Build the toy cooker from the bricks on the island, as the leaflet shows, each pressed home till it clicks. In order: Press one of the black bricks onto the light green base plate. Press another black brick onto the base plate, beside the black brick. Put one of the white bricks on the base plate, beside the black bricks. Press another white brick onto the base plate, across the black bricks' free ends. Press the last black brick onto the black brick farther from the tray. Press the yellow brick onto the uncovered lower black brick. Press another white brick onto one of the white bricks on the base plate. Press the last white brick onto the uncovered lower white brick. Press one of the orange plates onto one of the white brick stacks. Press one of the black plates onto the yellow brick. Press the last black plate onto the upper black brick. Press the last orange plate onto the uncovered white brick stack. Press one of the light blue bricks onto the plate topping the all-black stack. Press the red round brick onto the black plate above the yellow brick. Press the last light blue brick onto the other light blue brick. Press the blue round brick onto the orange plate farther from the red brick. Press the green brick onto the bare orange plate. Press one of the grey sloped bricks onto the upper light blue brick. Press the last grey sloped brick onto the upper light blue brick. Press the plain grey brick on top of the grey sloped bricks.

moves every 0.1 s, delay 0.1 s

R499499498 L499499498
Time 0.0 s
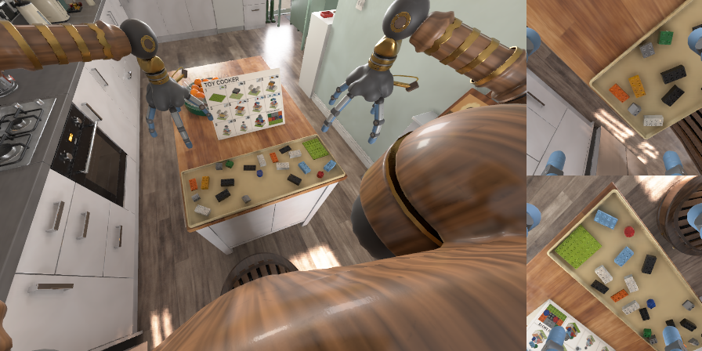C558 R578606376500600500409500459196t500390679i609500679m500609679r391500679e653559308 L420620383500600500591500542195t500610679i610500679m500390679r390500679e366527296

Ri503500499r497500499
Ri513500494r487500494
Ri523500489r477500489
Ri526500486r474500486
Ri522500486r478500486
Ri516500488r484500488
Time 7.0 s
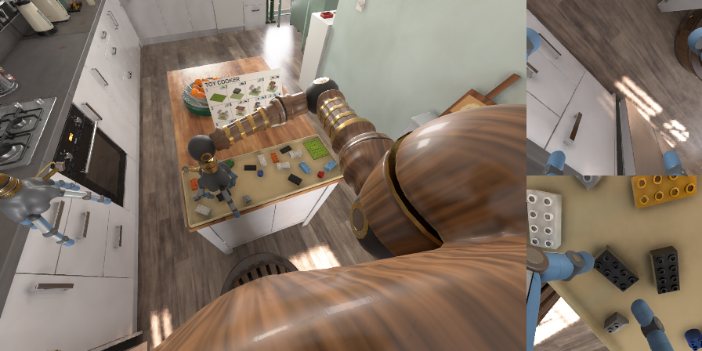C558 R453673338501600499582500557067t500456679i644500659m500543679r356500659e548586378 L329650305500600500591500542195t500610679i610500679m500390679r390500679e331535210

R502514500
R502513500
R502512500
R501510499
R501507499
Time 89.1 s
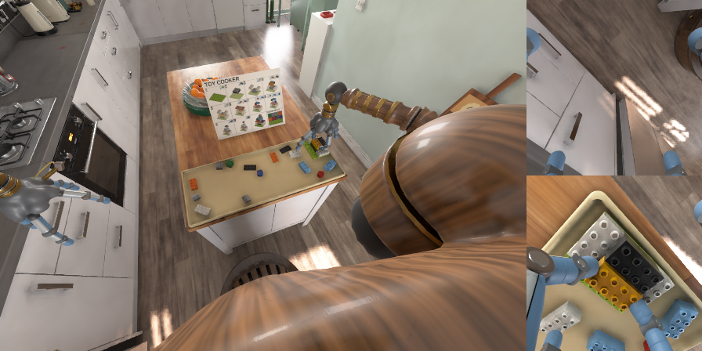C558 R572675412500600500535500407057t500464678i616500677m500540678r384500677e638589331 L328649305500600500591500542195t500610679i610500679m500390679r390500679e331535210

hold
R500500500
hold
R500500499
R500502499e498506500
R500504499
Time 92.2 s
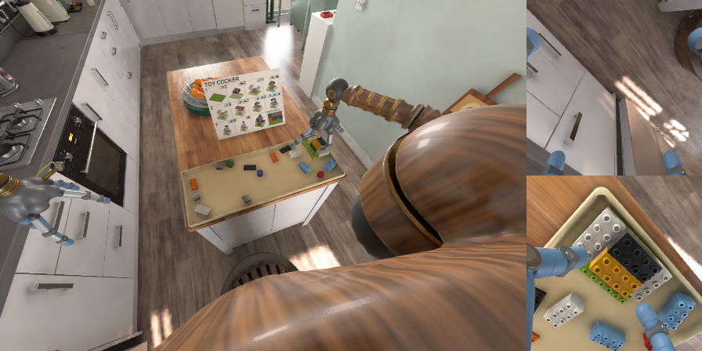C558 R570670411500600500536500407083t500449679i644500659m500551679r355500658e638588331 L328649305500600500591500542195t500610679i610500679m500390679r390500679e330535210

R465496476500494500500t500511497i499500501m500483495r505500505
R459500472500493500500t500504500i503500497m500496500r499500500e490508510
R458501472499493500500t500503501m500498501
R458502471499492500500t500503499i502500498m500495499r499500499
R458502471500492500500t500514495i498500501m500480492r503500503
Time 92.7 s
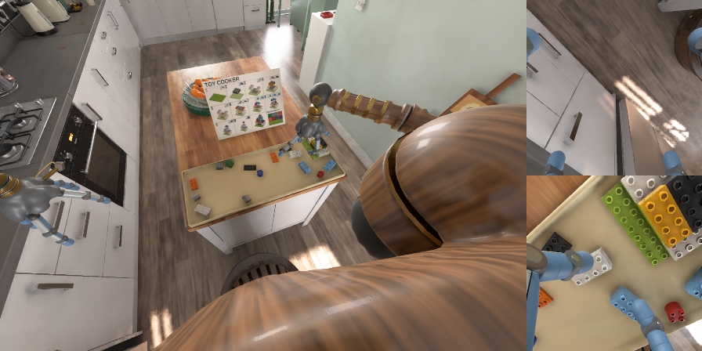C558 R550668398500600500547500412068t500456678i643500661m500543678r356500659e635589335 L328650305500600500591500542195t500610679i610500679m500390679r390500679e331535210

R458501471500493501500t500500501i505500496m500502501r498500498
R458501471499493501500i505500496
R458501471499492500500i503500497e477511520
R458501472500492500500i504500496
R459501472500493501500t500499500
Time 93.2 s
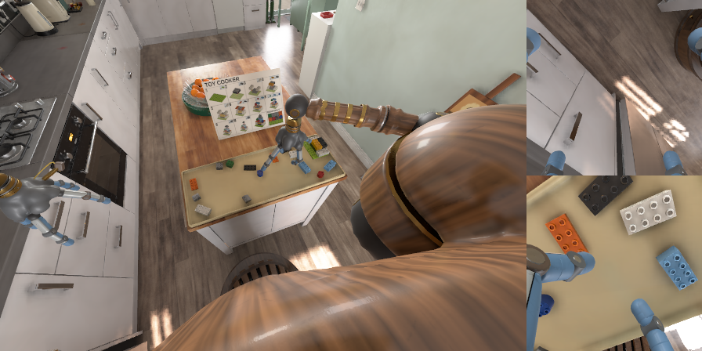C558 R527669382501600500560500420066t500457679i643500660m500543679r354500658e626592345 L328650305500600500591500542195t500610679i610500679m500390679r390500679e331535210

R459501471500493501500
R459501471499492500500
R458501472499492500500
R458501472500492501500e462511521
R459501471500493501500e461512519
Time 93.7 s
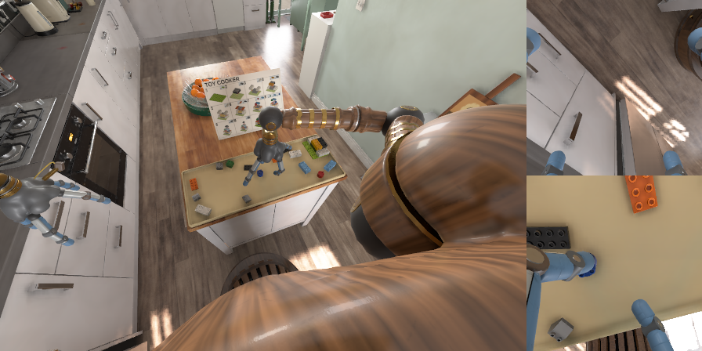C558 R504670367501600500571500429068t500457679i646500657m500544679r354500657e609595357 L328650305500600500591500542195t500610679i610500679m500390679r390500679e331535210

R459501471500493500500e458511519
R459501472500492500500
R459502472500492501500
R459501472500493501500
R459501472500493501500
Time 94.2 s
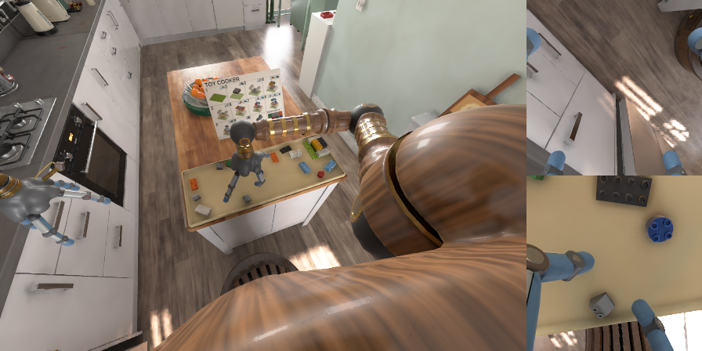C558 R481671352501600501580500440068t500457679i646500657m500544679r354500657e586601367 L328650305500600500591500542195t500610679i610500679m500390679r390500679e331535210

R459501471499492501500
R459501471499492501500e449509506
R460501472500493501500e448508503
R460501472500493501500e448505501
R459500472500492501500e448503499
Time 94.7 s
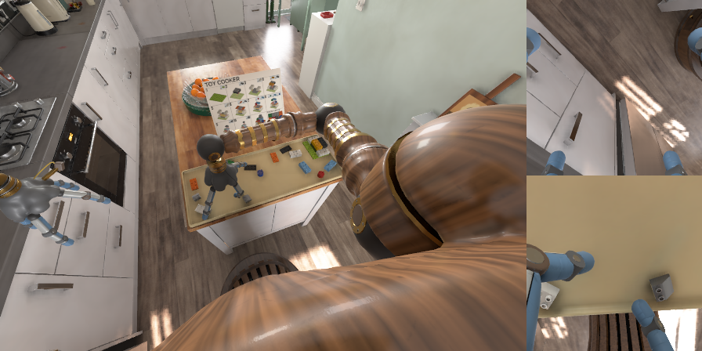C558 R458672337501600500588500452068t500457679i646500657m500544679r354500657e558604372 L328650305500600500591500542195t500610679i610500679m500390679r390500679e331535210

R461501472500493501500e449503497
R463501474500493501500e453503495
R468501478500494501500
R475500482500495501500
R483500487500497501500
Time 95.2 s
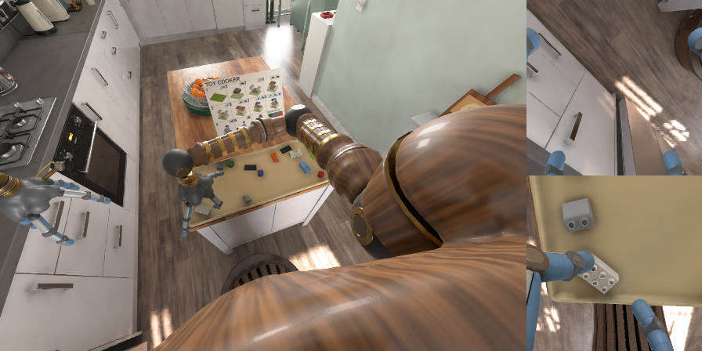C558 R438673324501600500593499463068t500457679i646500657m500544679r354500657e532605370 L329650305500600500591500542195t500610679i610500679m500390679r390500679e332535210

R490500492500498501500
R496499496
hold
hold
hold
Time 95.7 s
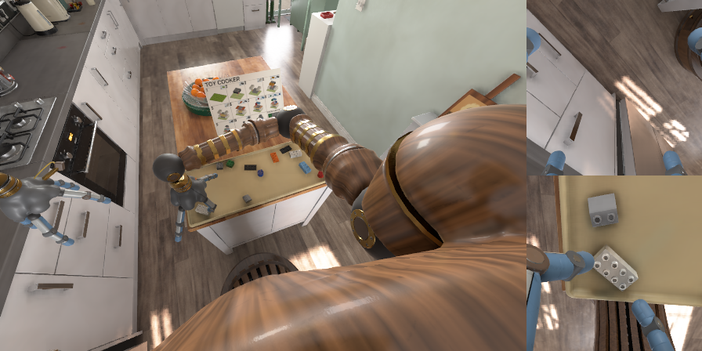C558 R433673321500600500594500466068t500457679i646500657m500544679r354500657e525604369 L329650305500600500591500541195t500610679i610500679m500390679r390500679e332535210

hold
hold
R502500500
R503500500
hold
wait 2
